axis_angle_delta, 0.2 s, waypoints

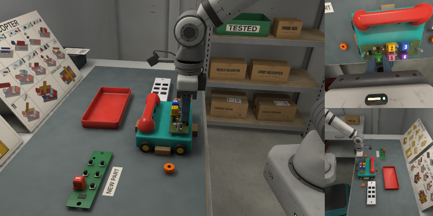R 420 -101 95, -1 0 -100, -19 -98 0, 18. Camera 547 511 464, -9 -86 -49, -100 10 2

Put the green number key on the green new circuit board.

position: 0.0 0.0 0.7; gripper: 1.0
